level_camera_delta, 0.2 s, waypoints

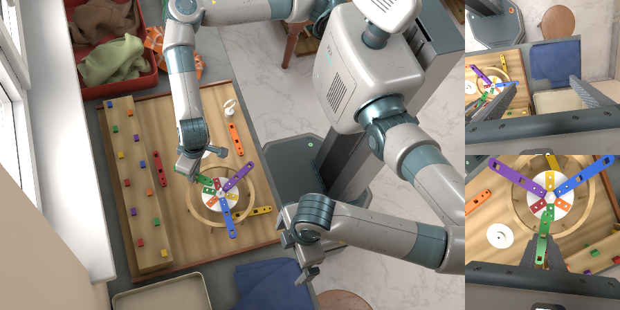R -22 1330 618, 0 100 1, -41 1 -91, 21. L 219 1098 312, 0 100 0, 29 0 -96, 128. Base. Camera 1465, 7 89 46, 100 -7 0

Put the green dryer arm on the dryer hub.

R505508478499481501479 L500500500500500500500 B500500500
